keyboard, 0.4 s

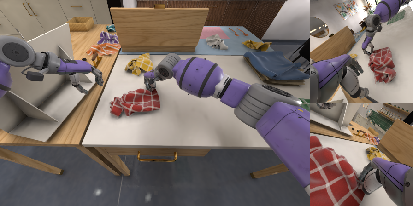R -23 436 460, -2 100 2, -58 -3 82, 0, tips 17 43 121, 21 57 124, 4 59 124, -12 58 122. L -250 327 359, 6 100 6, -70 8 -71, 47, tips 15 -16 124, 21 -78 125, 4 -78 125, -13 -78 122. Base. Head 0 50. Camera 1249, 0 77 64, 100 0 0

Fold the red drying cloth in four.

R> d2 s3 x1 thumb 0 2 0 index 0 -2 -1 middle 0 -2 -1 ring 0 -3 0
